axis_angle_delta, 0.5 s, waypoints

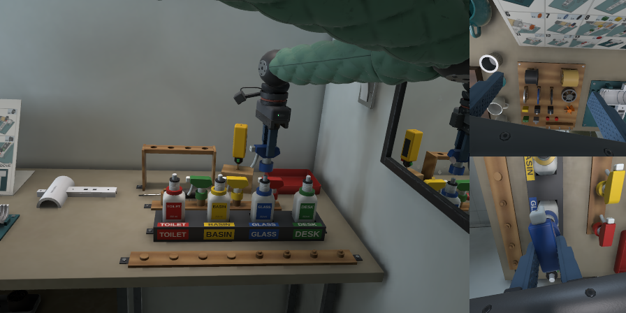R 714 -502 1045, -1 0 -100, 94 35 0, 23. L 716 569 1107, 0 0 -100, 0 -100 0, 110. Base. Camera -257 -467 1383, 93 5 -35, 8 -99 7

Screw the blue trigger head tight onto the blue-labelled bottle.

right position: 0.1 0.0 -3.3; rotation: -0.04 -0.90 0.43 0.1; gripper: 0.0
left position: 0.0 0.0 0.0; rotation: 0.22 0.98 0.02 0.1
base: 0.0 0.0 0.0
